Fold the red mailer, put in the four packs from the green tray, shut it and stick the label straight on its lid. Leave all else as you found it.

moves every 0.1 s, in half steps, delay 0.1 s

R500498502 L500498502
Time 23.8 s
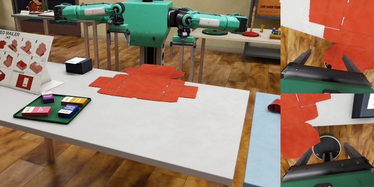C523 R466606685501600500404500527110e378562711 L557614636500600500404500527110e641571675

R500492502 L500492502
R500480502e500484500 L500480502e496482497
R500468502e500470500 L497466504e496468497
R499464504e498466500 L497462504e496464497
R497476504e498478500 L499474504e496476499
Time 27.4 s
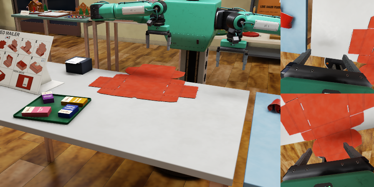C523 R524599640500600500409500541110e440555678 L607607579500600501409500540110e695565605

L495498503
R498502500498500500500 L485500503500494500500
R495504497496500501497 L467504503500484500500
R489510494491498504500 L434510503500470498500
R484516489487496505493 L405516503500460498500
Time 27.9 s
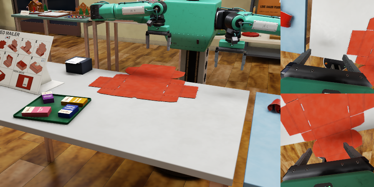C523 R523600639500600498409501541107e439556679 L603608579500600501406500533110e689565601

R479524481482496507500 L389518504500452498500
R476530479478496506493 L383520504500448500500e394504449
R473534474474494509500 L381520504500448500500e389502455
R469538471471494510494 L381520504500448500500e385502462
R470538469471494510500 L383520504500448498500
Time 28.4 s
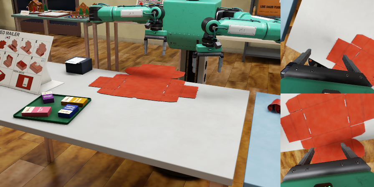C523 R518607634494598482407501537093e437559682 L576613579501600502400501494110e667566591

R470538469471494510493 L383520504498446498500
R470536469471494510500 L383520504498448500500
R471538472471494510493 L383520504500448500500
R473538472472494508500e490520516 L383520502500448500500e382508500
R475536470476494509497e494506511 L383520502500446500500e382506506
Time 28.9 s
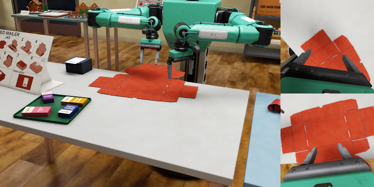C523 R510618625487589457405501532073e433566688 L545619580502600503414504449110e637568585

R477532473480496508500e492534519 L383520502498446500500e381510512
R481530474483496505500e492542517 L383520502498448500500e383514525
R484530476487498503500e496530511 L383520502500448500500e381510531
R489528475491498502500e502522502 L385520501500448500500
R495526476 L385520501498448500500
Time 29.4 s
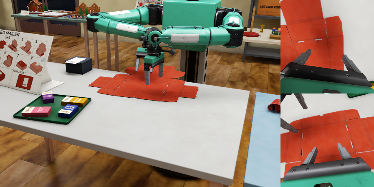C523 R503627618483580442404500528070e431572692 L514624581502600505448505415110e605570590

R494522478 L391522502498450502500
R495520483 L416528501498460502500
R499516485 L447534499500474502500
R500510490 L476532497500488502500
R501506494 L496524497
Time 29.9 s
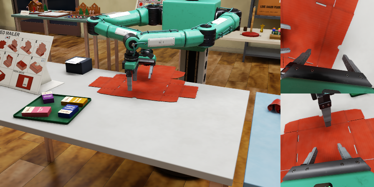C523 R501633612483579441404501528070e432576691 L489632581501600506484506401110e578574603

R502502498 L504512499
L504504501
hold
hold
R502498500
hold
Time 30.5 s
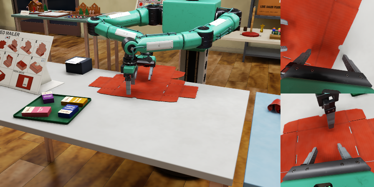C523 R501634611483579441404501528070e432577691 L488636581501600505485505401110e577576605

R504496501 L506496501
L506494501
hold
R504498501
L504498503
hold
R502502500 L504506503
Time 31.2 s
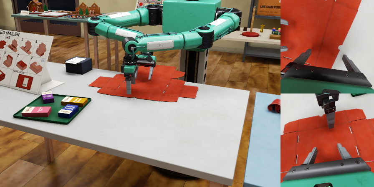C523 R502634611483579441404501528070e432577690 L488635581501600505485505401110e578576604

R502512500 L505522507
R500522498 L504530509
R499530494 L505524505
R500530492e507516493 L504514501
R500526490e506510493 L504510501
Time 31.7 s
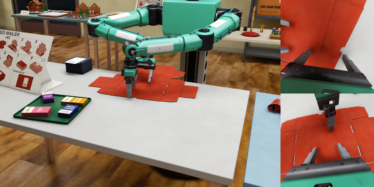C523 R501639610483579441404501528070e433580690 L488641582501600505485505401110e578579604

R500524490 L502508500
R499528487500500500500 L500508498
R499532487 L502506500
L504506509e501498496
L507506518
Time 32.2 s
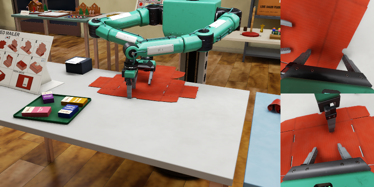C523 R501640609483578439404500528070e433580690 L489642583500600504485504401110e578580605

L509504524
L508502528
L508496528
L508492528506498489500
L506486528505498475500
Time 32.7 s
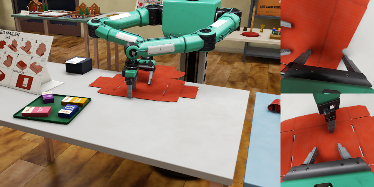C523 R501640609483578440404500528070e433580689 L489641583500600502484502401110e579578603

R494532489 L505482526503502466500
L508478528502508462500
L514478531501516465500
L519476535502522472500
L521478537504524480500
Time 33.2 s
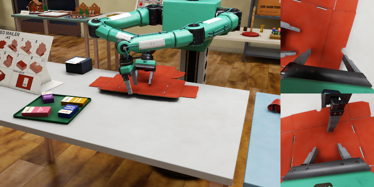C523 R502640609483578440404500528070e433580689 L491636584524597496478501402110e567574613

L519480539507520487500
L516484542511512494500
L511488545514504501500e518492483
L506494540515496507475
L498502530512490513500
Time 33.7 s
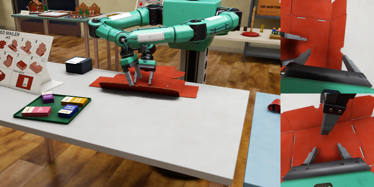C523 R502640609483578439404500528070e433580689 L494628589529595489466500406110e570569610

L493508515509488518460
L494514501509492524465
L496522491511498525460
L497530485511500525474
L495532483510500520484
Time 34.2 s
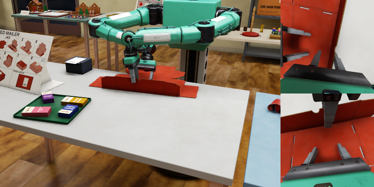C523 R502640609483578439404501528070e433580689 L493630591510599496472499404027e580573602

L497526483507500516500
L498518489504500509500
L499510494
hold
hold
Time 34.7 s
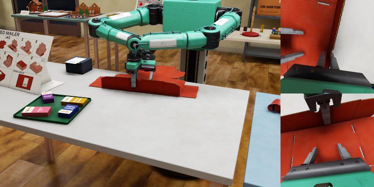C523 R502640609483578439404501528070e433580689 L492635588500600500472500404017e584576600

L502502500502502500483
hold
L500502498500500500500
hold
hold
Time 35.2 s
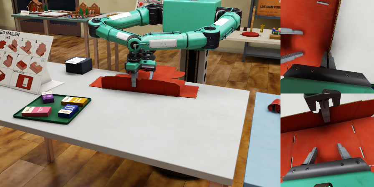C523 R502640609483578439404500528070e433580689 L492635588500600500472500404003e584576600

hold
R494522491 L502502502
R492512490
R487492493
R475472501500502498500
R457454522499500494500 L504502503500502500500
R435450540500498492500 L503502505498506500500
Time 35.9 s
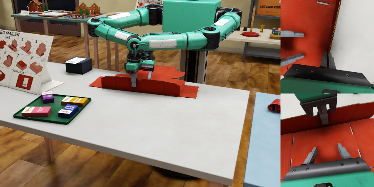C523 R498636609484579441404501528070e430577695 L492635588501600502472502404003e584576600

R418454549500498492500e453464617 L501502506498510500500
R416458550500498492500e463464621 L501502506498516500500e493496503
R419460545500498490500 L501502504500520500500
R422462539502498490500 L503502507500526502500
R430468531502496488500 L502502509498530502500
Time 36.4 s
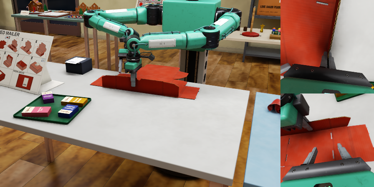C523 R479626620491580440404509527070e422570721 L491635589501600501463502407003e584575600

R441472520500496488497 L502502511498534502500
R452476506500498488500 L503502515500540500500
R462480496501498486500 L502502519500544500500
R472486486501496484500 L505502524500548500500
R478488479501496484500 L509502526500552500500e507496497
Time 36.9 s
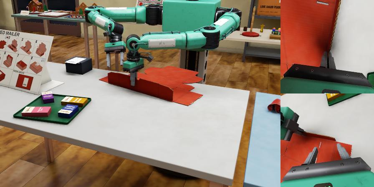C523 R463619624502581441405520524067e421567739 L491635592501600501436501423003e584576600

R481488476501496484500 L512502531500556500500
R483488476501496484497 L515502534500560502500
R482490478501496484500 L521502537500560502500
R482490478501496484500e499496485 L525502538500560500500
R480488478501498484500 L529502537500560500500
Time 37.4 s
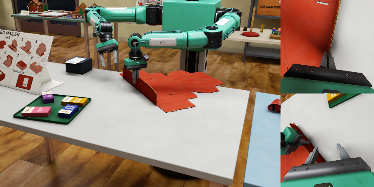C523 R457616618517580442408534520064e421567739 L494635600500600501407501463003e587575598

R480488478501498486500 L533502537500560500500
R484490476501496484500 L537502536500558500500
R487490475501496484497 L541502537500560500500e530496486
R489492475501496484500 L544502534500560502500
R491492474501496484500e500502471 L548502532500560500500
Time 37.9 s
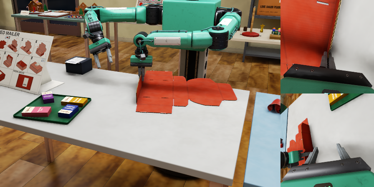C523 R452614612530577444414547518064e421568735 L502635609501600500401501516003e594574595

R494492472499496484500 L551502529500558500500
R495494473500496482500 L554502527500558500500
R497498473502496482500 L557502522502558500500
R500498471502496482500 L560502518502560500500
R505498468501496484500 L560502516502560500500e546498487
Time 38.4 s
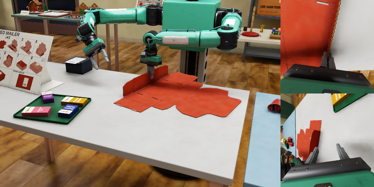C523 R450612604546571446423562515061e421570726 L517635617500600500427500568003e607574590

R506498469502496482500 L560502515500560500500e548494487
R509500467502496482500 L560502508500558500500e547498489
R511502468502496482500 L556502505502554500500e549500490
R511502466500496482500 L551502500502550500500
R513504468500498482500 L547502500502546500500
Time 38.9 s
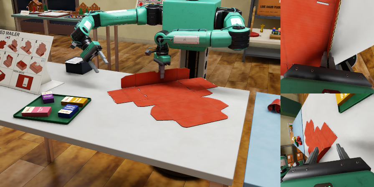C523 R451612596558563449432572513061e423573717 L530635619500600500466500594003e617573587

R513502466502498482500 L541502498500540500500
R513502466502496482500 L537502497500536500500
R511502466502496482500 L530502494500532498500
R511502468502496482500 L526500495502528498500
R513502468500496482500 L519500496502524500500
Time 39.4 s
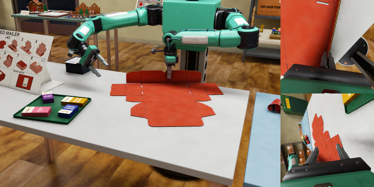C523 R453614587570553452445583512061e426579706 L539635618500600499499501600003e626572586

R513500468500496482500 L515500499502520500500
R512500474501496486500e524528454 L511500498500512500500
R508498481500498490500e519526465 L508500500500508500500
R506500491e512518480
R504498499500500498500
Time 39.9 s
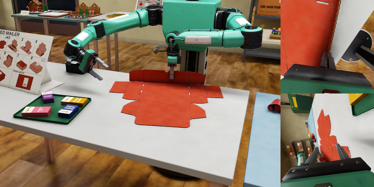C523 R456614579579542455458590510061e431586695 L542635617500600500514500599003e629572586

hold
hold
R502498498 L502498500498502502500
R501498494500500498500 L504494501493506505500
R503498486 L506490499486510509500
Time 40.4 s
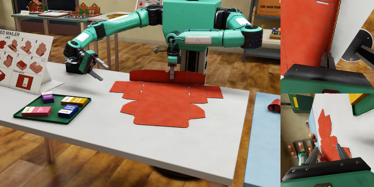C523 R456614579579542455458590511061e432586695 L543635617500600499514501599003e629572586

R506498483499500496500 L511486498481512514500
R507498477499500494500e524522464 L513484497476512519500
R506500471500500490500 L513482497471514523500
R508502463500498488500 L513482497468516524500
R507498457500498488500 L513482495470514526500e539490500
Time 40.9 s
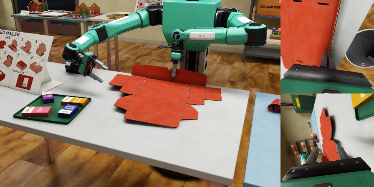C523 R456615573581537455464593510061e436590688 L545632616486597480522523595003e634568585

R510498453500498488500e561514421 L513482495472512527500
R509498455500500488500 L514482493472512527500
R510502461500500488500 L511486494476510526500
R506500469500500490500 L511490494481508523500
R506498481 L507492497487504516500
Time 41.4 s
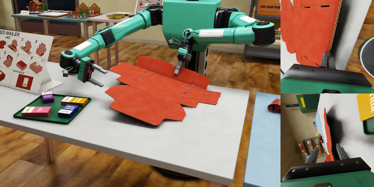C523 R457616561586527457475596510061e453590666 L548627614461581457524554581003e646568586

R506498491501500496500 L504494499492502511500
hold
L500498502499502504500
L500498502
hold
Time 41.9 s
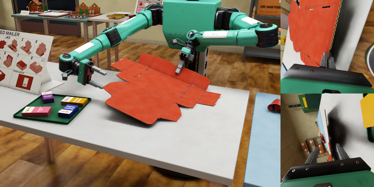C523 R458616558587524457478597510061e458588661 L549626614455576453522560577002e648570586

hold
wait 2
L498500502
hold
L500500502
hold
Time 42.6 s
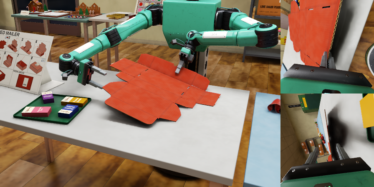C523 R458616558587524457478597511061e458588661 L548627614455576453522560577002e647570586

hold
R523514497503502496495
R541528488506504493486
R557528481
R557516479500502498490
R557512479
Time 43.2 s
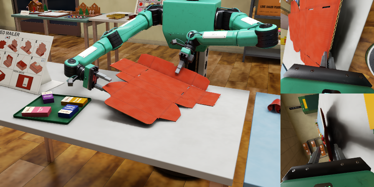C523 R467621554587523456482597514037e460593661 L548627614455576453522560577002e647570586

R551510480
R542508486
R528504494500500500463
R512500500
hold
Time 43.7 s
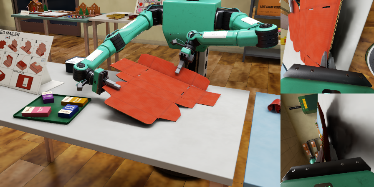C523 R475624549587522456482597514006e463596659 L548627614455576453522560577003e647570586

hold
hold
R504490503498498502500
R505484503493498505500
R509472504484496507500
R511464504478494510500
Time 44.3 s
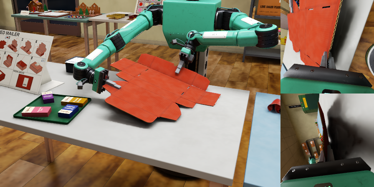C523 R476621549587523456479597508003e462595660 L548627614455576453522560577003e647570586

R515454505469492512500 L500502502500500500500
R518450510458490514500 L500506502499500496500
R520456522447490511500 L498516502496500491500
R519464535435488509500 L494524501493500486500
R518476553427488509500 L492530500490500481500
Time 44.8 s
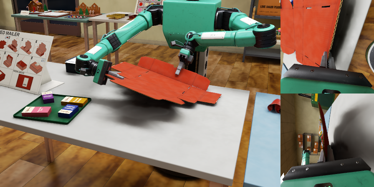C523 R479611551588516455469591473003e457597665 L549629614460578452526560576003e645570586

R519482567422490510500e472564566 L492530500488498481500
R526480581425492515500e470562577 L492522498489498485500
R533470587428494520500e472554578 L493514496489498492500
R543462589432496525500e474544578
R546464591435496527500 L498500498
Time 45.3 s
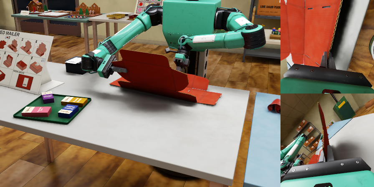C523 R485603571589500454458542419003e446614689 L548636615472580446535560571003e631571586

R550472594437496530500
R550484596437498530500
R550500596437498530500e494542578
R550514596439498528500e500542578
R546528591441498529500e509546575
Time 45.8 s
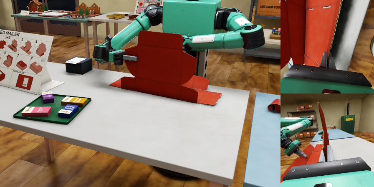C523 R496599593589500454455485412003e443622706 L547636615472579446535561571003e631571586

R542538582443498527500e516546569
R535544568450496524500e520542559
R529544555457496520500e522538550
R522540541466498515500
R516534532475498511500
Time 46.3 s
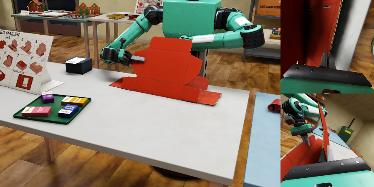C523 R505607611589500454464437431003e446632724 L547636614472579445535562571003e631571586

R510526520484498507500
R506516511491498504500
R500504500502498498500
R493490486514498491500
R483474466532498484500
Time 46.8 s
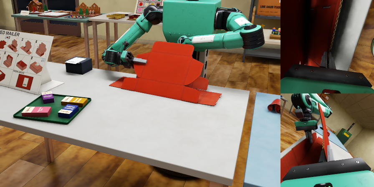C523 R507611614589500454467430437003e448635729 L547636614472579445535562571003e631571586

R474462448546498477500e478466440
R464458427557498471500e477456426
R457462413566500467500e483452415
R453474402570500466500e494454411
R451488400573500464500e503456409
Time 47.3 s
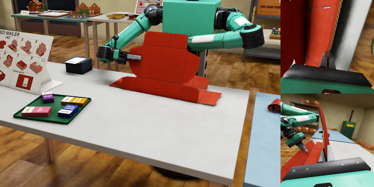C523 R497599595590499456456481412003e443624709 L547636614472579445535562571003e631571586

R450506398573500464500e510460410
R451520400570502466500e516462411
R459532414563502470500
R466536430554502474500
R477532452541500482500
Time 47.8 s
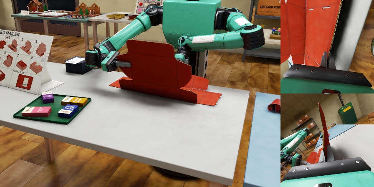C523 R486601573590499456459539417003e445615691 L547636614472579445535562571003e631571586

R487524473525500489537
R496514491513502495500
hold
R500500502
R498498502
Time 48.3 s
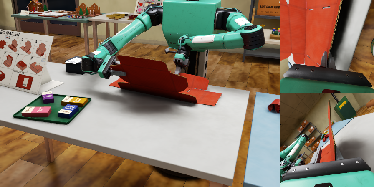C523 R484605568589499455463554425040e448613685 L547636614471579445534562571003e631571586

R489498506
R470498514
R443500531e482490517
R420500543e475486523
R424498541e478486520
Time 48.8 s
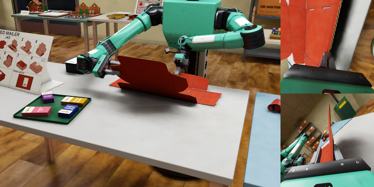C523 R475606572589499455463555425040e446612687 L547636614471579445535562571003e631571586

R445496529
R472496517
hold
hold
hold
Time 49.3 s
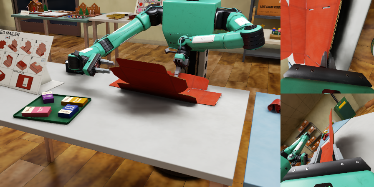C523 R464606577589499455463554425040e442610691 L547636614471579445535562571003e631571586

hold
R499504504500498510460
R495514505499496522500
R488526510500496539500
R485538513503494556500
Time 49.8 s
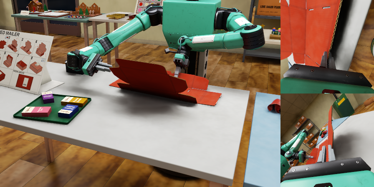C523 R464608577590508456458550424000e442609691 L547636614471579445535562571003e631571586

R480544516503492566500
R482552519500488569500e477448501
R485568521494484568500
R496578522487478561500
R510582519484476550500
